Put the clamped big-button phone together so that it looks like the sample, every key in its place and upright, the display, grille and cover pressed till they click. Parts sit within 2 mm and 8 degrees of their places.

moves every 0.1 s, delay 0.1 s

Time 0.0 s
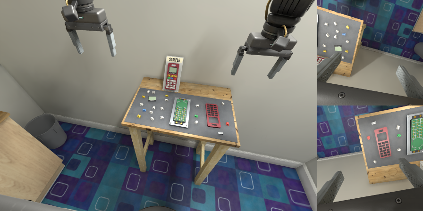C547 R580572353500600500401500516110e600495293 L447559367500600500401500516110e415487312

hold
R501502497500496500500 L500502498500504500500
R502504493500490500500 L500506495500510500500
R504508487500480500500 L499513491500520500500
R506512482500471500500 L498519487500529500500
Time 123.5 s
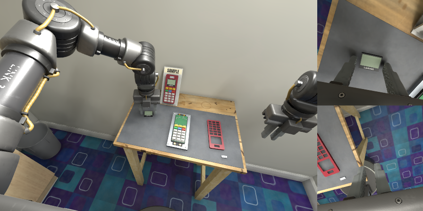C547 R595609314500600500596500471018e637517276 L488632360500600500600500501052e441529337

hold
hold
L500500500500500500486
hold
hold
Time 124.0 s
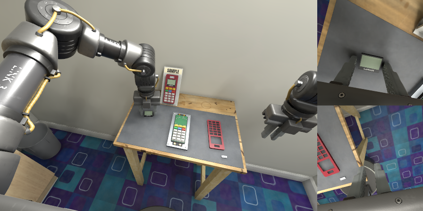C547 R595609314500600500596500471018e637517276 L488633360500600500600500501052e441529337

hold
L500499500500500500490
L500496500500500500490
L501492500500500500490
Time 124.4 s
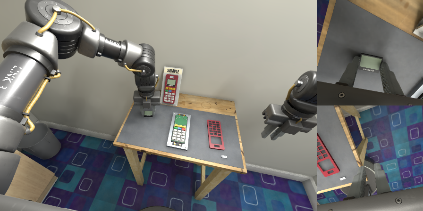C547 R595609314500600500596500471018e637517276 L488633360500600500600500501041e441529337

L507486497500502500500
L515481493500503500500
L528481488500505500500
L538485485500506500500
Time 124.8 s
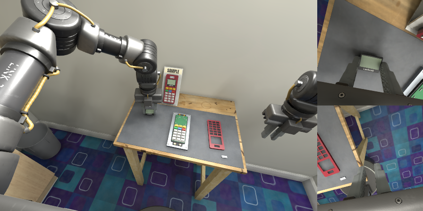C547 R595609314500600500596500471018e637517276 L492627358500600500600500498041e445525336

L547493482500508500500
L550498481500509500500
L548500481500508500500e543500490
L542500482500507500500
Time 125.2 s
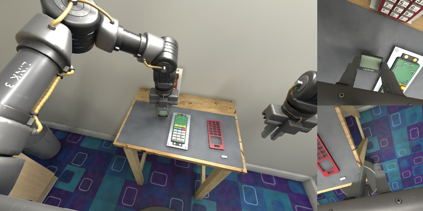C547 R595609314500600500596500471018e637517276 L511624351500600500599500486041e461525333

L533500486500506499500
L526502489500505499500
L516503494
L510504496500502500500
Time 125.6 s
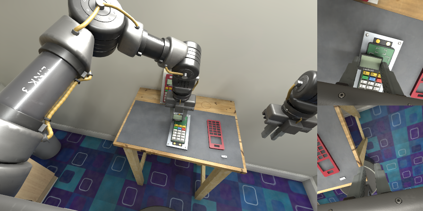C547 R595609314500600500596500471018e637517276 L522624346500600500598500479041e469525331

L505504498
L502504499
L500503500
L499503500
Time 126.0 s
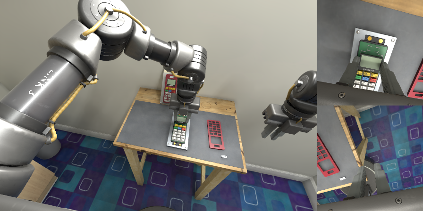C547 R595609314500600500596500471018e637517276 L525626345500600500597500478041e472527330

hold
L500501500
hold
hold
hold
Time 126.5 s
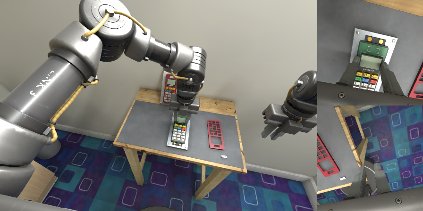C547 R595609314500600500596500471018e637517276 L525627345500600500597500478041e472527330

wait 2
L500501500
L500502500
L499503500
L499503500
L500503500
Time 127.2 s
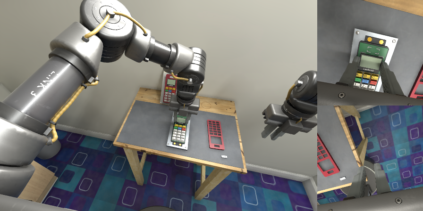C547 R595609314500600500596500471018e637517276 L525628345500600500597500478041e472528330

L500504500
L500505500
L500506500
hold
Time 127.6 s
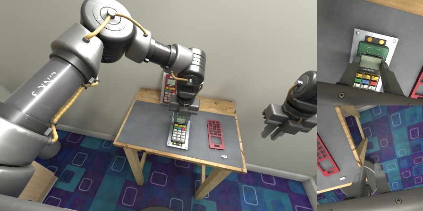C547 R595609314500600500596500471018e637517276 L525628345500600500598500478041e472528331

hold
L500504500
L500502500500500500511
hold
hold
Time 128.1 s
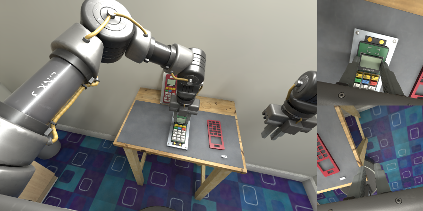C547 R595609314500600500596500471018e637517276 L525628345500600500597500478052e472529330

hold
R498499499500500500512 L500499500
R491494498500498500500 L500495500
R481490496500497500500 L498489500
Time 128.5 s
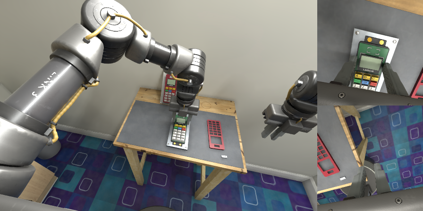C547 R595608314500600500596500471018e637517276 L525628345500600500598500478052e472529330

R467496493500495500500 L490481500
R455509490500493500500 L479476500
R450531489500492500500 L463471502
R451547490500492500500e465524547 L450468503e450468502
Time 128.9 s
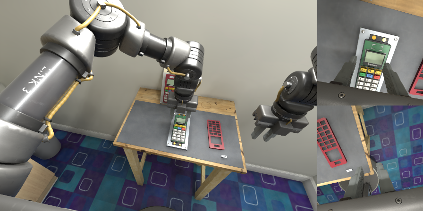C547 R581609311500600500598500479030e628517286 L520621345500600500597500478052e463521331

R459549491500494500500 L439465503
R468540493500495500500 L433466502
R479526495 L430476501
R487515497501498501500 L430488501
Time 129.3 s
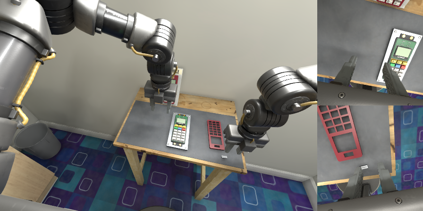C547 R565627308500600500599499487030e616528300 L496607346500600500597500478052e438509330

R495507498 L430497502e438493491
L431500502e440495488
R500500500 L437500502e445500488
L445502501e449512491
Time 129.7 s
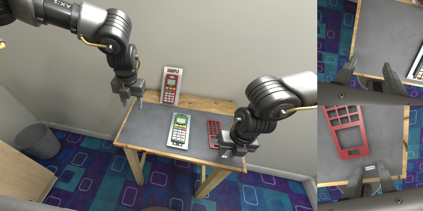C547 R563630307500600500599500488030e616529301 L468606347500600500597500478052e413508326

L455506501e459516493
L466509501
L478507501
L487503500
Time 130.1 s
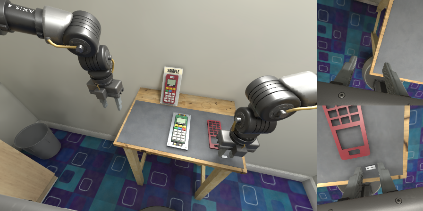C547 R563630307500600500599500488030e616529301 L453608347500600500597500478052e402512324

L494501500
hold
hold
hold
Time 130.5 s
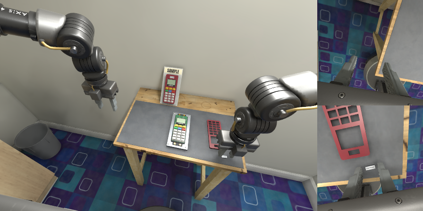C547 R563630307500600500599500488030e616529301 L449609347500600500597500478052e399513323

R500504500
R500507500
R500508500
R500505500
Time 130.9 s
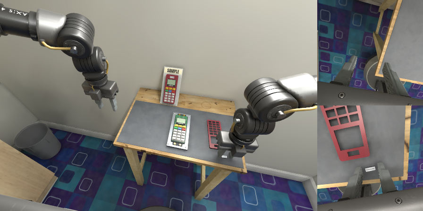C547 R563632307500600500599500488030e615531302 L449609347500600500598500478052e399513323

R500503500
R500501500500500500487
hold
hold
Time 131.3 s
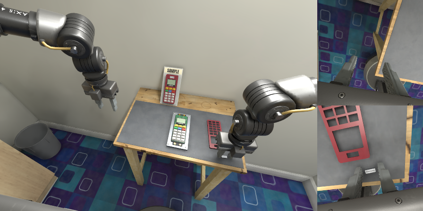C547 R563633307500600500599500488030e615532302 L449609347500600500598500478052e399513323

hold
R500499500500500500490
R500496500500500500490
R499492501500500500490
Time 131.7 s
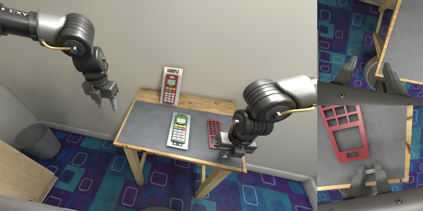C547 R563632307500600500599500488019e615532302 L449609347500600500598500478052e399513323

R494486506
R488481514500501500500
R479482526500502499500
R472486536500502499500e468487514
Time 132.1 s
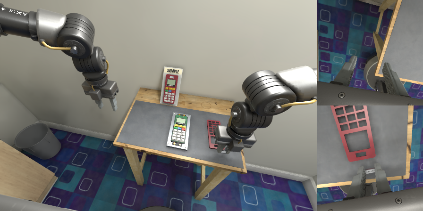C547 R559626313500600500599500487019e611527303 L449609348500600500598500478052e399513323

R465492543500503500500e461492517
R461497548500503500500
R459500550500503500500
R460500549501503500500
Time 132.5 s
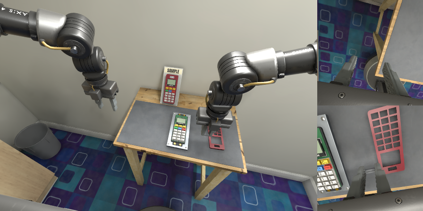C547 R544624331501600499599499483019e594526311 L449609347500600500598500478052e399513323

R463500545501503501500
R468500540501503501500
R475502532
R481503524501502500500
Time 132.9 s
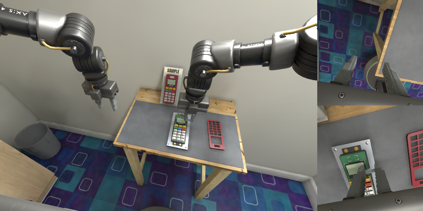C547 R531624347500600499598500479019e577529315 L449609347500600500598500478052e399513323

R488503516
R492503510
R497504505
R499504501
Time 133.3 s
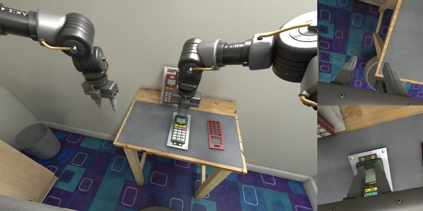C547 R527625352500600500598500478019e571531316 L449609347500600500597500478052e399513323

R501504500
R500503500
R500502500
hold
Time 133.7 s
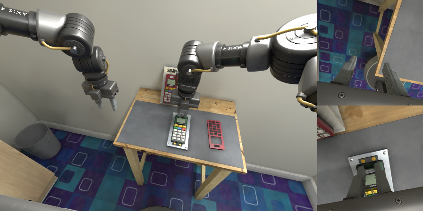C547 R527626352500600500598500478019e571532316 L449609347500600500598500478052e399513323

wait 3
R501500500500501500500
hold
R500502500500501500500
hold
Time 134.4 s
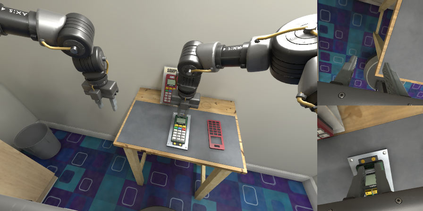C547 R527627352500600500597500477019e571532316 L449609347500600500598500478052e399513323

R500503500
R500503500
R500504500
R500504500
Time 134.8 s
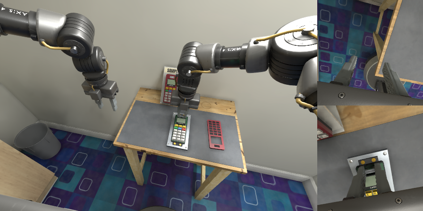C547 R527628352500600500597500477019e571533317 L449609347500600500598500478052e399513323

R500505500
R500507500
R500508500
R500509500
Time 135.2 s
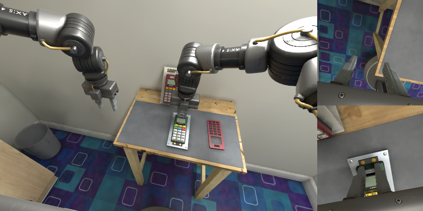C547 R527628353500600500597500477019e571533317 L449609348500600500598500478052e399513324

hold
hold
hold
R500505500
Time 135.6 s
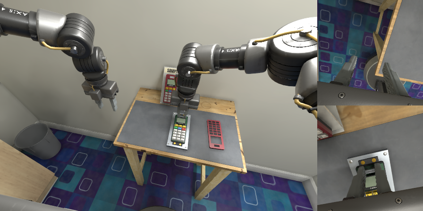C547 R527628353500600500597500477019e571533317 L449609348500600500598500478052e399513324

R500502500500500500517
hold
R500501500
hold
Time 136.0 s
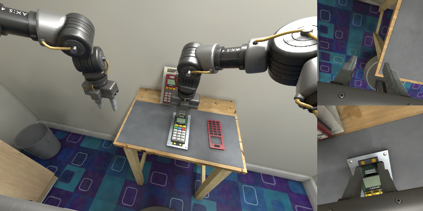C547 R527628352500600500597500477036e571533317 L449609347500600500598500478052e399513323

hold
R500495499
R501490499500500500534
R507486496
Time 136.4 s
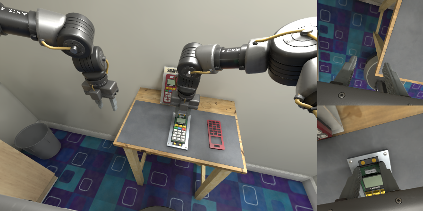C547 R527627352500600500597500477036e571532316 L449609347500600500598500478052e399513323

R515486491500499500500
R526491485500498500500e528487494
R535496479499497500500e538490492
R543499474499497500500e547490488
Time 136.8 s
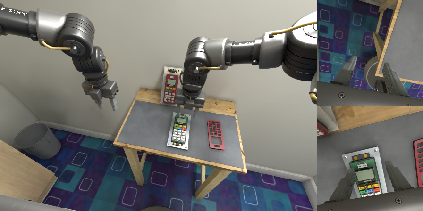C547 R532623349500600501598500478067e578528315 L449609347500600500598500478052e399513323

R546501472500497500500
R544506473500497500500
R539510476500497500500
R531514482499497500500
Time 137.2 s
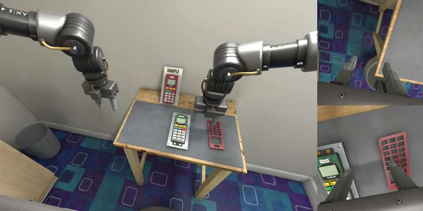C547 R552624337500600501599500483070e600527308 L449609348500600500598500478052e398513323

R523515486
R516512491
R509507494500499500500
R504502497
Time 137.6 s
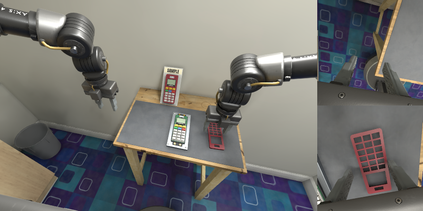C547 R560629332500600500599500485070e606529306 L449609347500600500598500478052e399513323

hold
hold
hold
R500504500500501500500
R500508501
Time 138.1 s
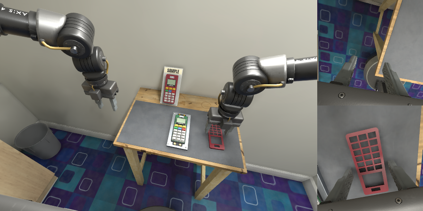C547 R561630332500600500599500486070e608530306 L449609347500600500598500478052e399513323

R500508500
R500505500
hold
R501501500500500500480
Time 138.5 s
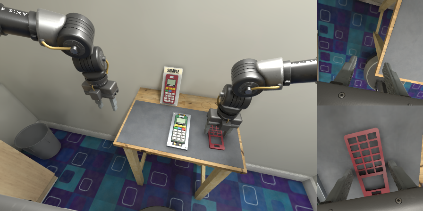C547 R561632332500600500599500485070e607532306 L449609347500600500598500478052e399513323

hold
hold
hold
hold
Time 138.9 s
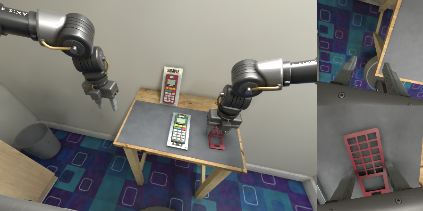C547 R561632332500600500599500485057e608532306 L449609347500600500598500478052e399513323

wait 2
R500497500500500500490
R499492500500499500500
R497485500500493500500
R493481501500485500500
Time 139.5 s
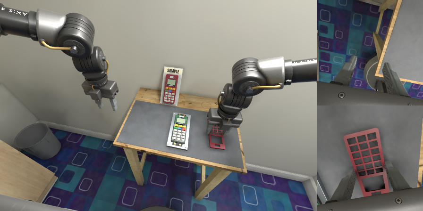C547 R561631332500600500599500486057e608531306 L449609347500600500598500478052e399513323

R488478502500474500500e488478500
R484480502500464500500e484478501
R481486502500455500500e481483503
R479495502500451500500e478491506
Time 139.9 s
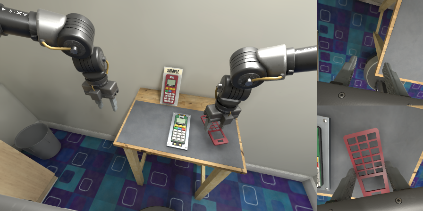C547 R556623333500600500597500526057e604523306 L449609347500600500598500478052e399513323

R478500503500449500500e476492507
R478500503500448500500
R478500503500448500500
R478500503500449500500
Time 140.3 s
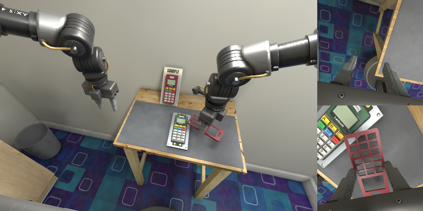C547 R546622334500600500548500588057e592519309 L449609347500600500598500478052e399513323

R478500503500448501500
R478499503500448501500
R478499503500448500500e473490502
R478500503500448500500e470490501
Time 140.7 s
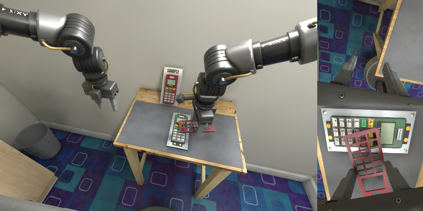C547 R537622335500600500479500598057e582517310 L449609347500600500598500478052e399513323

R477500503500447500500
R478500503500449500500
R481499502500453500500
R483500502500459501500
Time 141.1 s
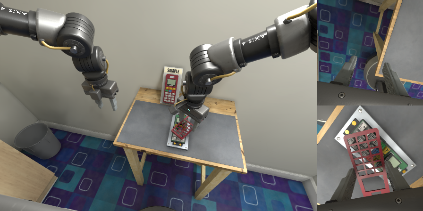C547 R529622336500600500420501561057e571513311 L449608347500600500598500478052e399513323

R486502502500467501500
R490503502500475500500
R493503501500483500500
R496502500501489500500
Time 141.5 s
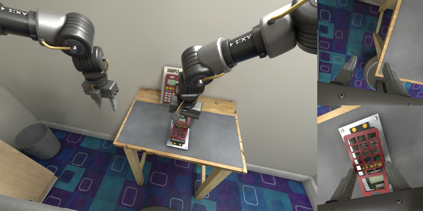C547 R524623337500600500404500529057e567513311 L449609347500600500598500478052e399513323

R498503500
R499504500
R500504500
R500503500
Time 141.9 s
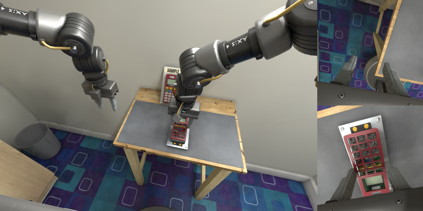C547 R523624337500600500403500523057e565514311 L449609347500600500598500478052e399513323

hold
R500501499
hold
hold
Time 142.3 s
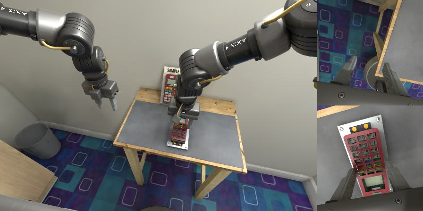C547 R523625337500600500403500523057e565514311 L449609347500600500598500478052e399513323

hold
R500500500499499500500
hold
R500502500
R501503500
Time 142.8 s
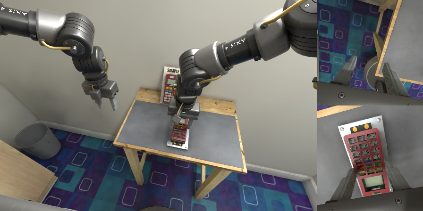C547 R523625337500600499402500522057e565515311 L449609347500600500598500478052e399513323

R501504500
R500504500
R500504500
R500503500
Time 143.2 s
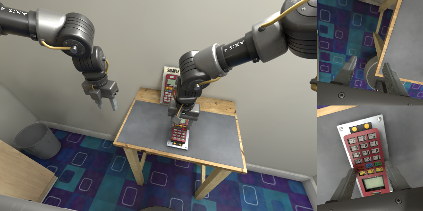C547 R523627337500600499402500522057e565516312 L449609347500600500598500478052e399513323

R500503500
R500504500
R500504500
R500504500
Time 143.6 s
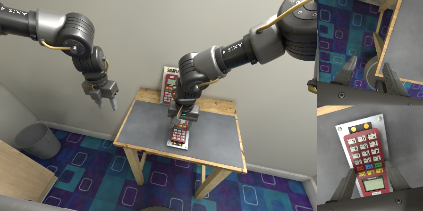C547 R523628337500600500402500522057e564517312 L449608347500600500598500478052e399513323

R500506500
R500508500500500500500
R500510500
R500512500
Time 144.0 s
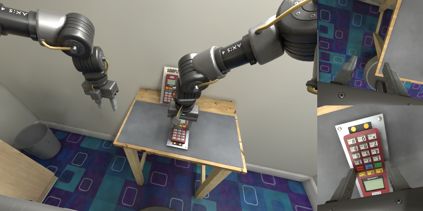C547 R523628337500600500402500522057e564517313 L449608348500600500598500478052e399513324

hold
hold
hold
R501506500
R501502500500500500513
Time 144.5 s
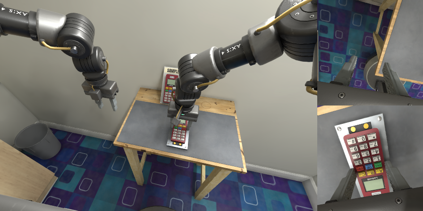C547 R523628338500600500402500522057e564517313 L449608348500600500598500478052e399513324

hold
hold
R500501500
hold
